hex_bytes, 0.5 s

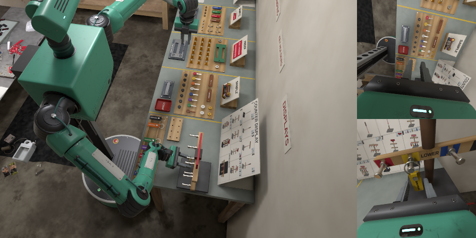R 67 1218 472, 92 37 -16, -17 1 -99, 40. L 44 838 977, -1 100 0, 99 1 -17, 21. Base. Camera 1299, 1 85 52, 100 -1 0

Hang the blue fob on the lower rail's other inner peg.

7FE7FE6DB8007C2802A38800800800800800800CF6800800800
